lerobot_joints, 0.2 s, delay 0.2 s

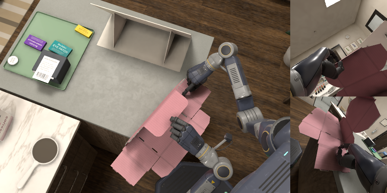R joints 42 31 -20 75 61 -109 -86, 454 -258 880, 3 20 -98, 16 97 20, 0, tips 33 78 94, 29 111 121, 6 40 64, -10 37 58, -22 37 54. L joints -44 6 -38 111 -95 -90 64, 361 -24 1081, 87 15 -47, -47 -9 -88, 0, tips 28 -47 107, 18 -66 113, 7 -42 70, -10 -42 57, -22 -41 52. Torso joints 609. Base. Camera 227 223 2096, 26 -22 -94, -64 -77 0
{"right_j1.pos": 41.8, "right_j2.pos": 31.4, "right_j3.pos": -19.6, "right_j4.pos": 75.1, "right_j5.pos": 61.5, "right_j6.pos": -109.4, "right_j7.pos": -86.5, "right_grip.pos": 0, "right_thumb_x.pos": 33.1, "right_thumb_y.pos": 77.9, "right_thumb_z.pos": 94.1, "right_index_x.pos": 28.9, "right_index_y.pos": 111.2, "right_index_z.pos": 120.5, "right_middle_x.pos": 5.7, "right_middle_y.pos": 40.2, "right_middle_z.pos": 64.2, "right_ring_x.pos": -9.7, "right_ring_y.pos": 37.2, "right_ring_z.pos": 58.4, "right_little_x.pos": -22.0, "right_little_y.pos": 37.4, "right_little_z.pos": 54.1, "left_j1.pos": -43.8, "left_j2.pos": 6.2, "left_j3.pos": -38.2, "left_j4.pos": 111.3, "left_j5.pos": -95.2, "left_j6.pos": -89.7, "left_j7.pos": 63.6, "left_grip.pos": 0, "left_thumb_x.pos": 27.7, "left_thumb_y.pos": -46.9, "left_thumb_z.pos": 107.0, "left_index_x.pos": 17.6, "left_index_y.pos": -66.3, "left_index_z.pos": 113.4, "left_middle_x.pos": 6.5, "left_middle_y.pos": -41.6, "left_middle_z.pos": 70.1, "left_ring_x.pos": -10.2, "left_ring_y.pos": -41.6, "left_ring_z.pos": 57.3, "left_little_x.pos": -22.0, "left_little_y.pos": -41.3, "left_little_z.pos": 51.7, "t1.pos": 608.5, "forward.pos": 0.0, "left.pos": 0.0, "turn_left.pos": 0.0}

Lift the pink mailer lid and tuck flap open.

{"right_j1.pos": 41.7, "right_j2.pos": 30.8, "right_j3.pos": -21.2, "right_j4.pos": 75.7, "right_j5.pos": 57.7, "right_j6.pos": -108.2, "right_j7.pos": -87.0, "right_grip.pos": 0, "right_thumb_x.pos": 33.1, "right_thumb_y.pos": 77.8, "right_thumb_z.pos": 94.1, "right_index_x.pos": 24.7, "right_index_y.pos": 78.5, "right_index_z.pos": 126.4, "right_middle_x.pos": 5.9, "right_middle_y.pos": 40.3, "right_middle_z.pos": 64.2, "right_ring_x.pos": -9.7, "right_ring_y.pos": 37.2, "right_ring_z.pos": 58.2, "right_little_x.pos": -21.8, "right_little_y.pos": 37.5, "right_little_z.pos": 54.1, "left_j1.pos": -43.7, "left_j2.pos": 6.7, "left_j3.pos": -38.0, "left_j4.pos": 110.8, "left_j5.pos": -94.5, "left_j6.pos": -89.7, "left_j7.pos": 63.4, "left_grip.pos": 26, "left_thumb_x.pos": 56.6, "left_thumb_y.pos": -103.6, "left_thumb_z.pos": 73.8, "left_index_x.pos": 25.2, "left_index_y.pos": -139.3, "left_index_z.pos": 101.7, "left_middle_x.pos": 4.5, "left_middle_y.pos": -147.0, "left_middle_z.pos": 107.9, "left_ring_x.pos": -17.2, "left_ring_y.pos": -143.7, "left_ring_z.pos": 97.9, "left_little_x.pos": -41.3, "left_little_y.pos": -119.0, "left_little_z.pos": 88.9, "t1.pos": 607.5, "forward.pos": 0.0, "left.pos": -0.2, "turn_left.pos": 0.0}
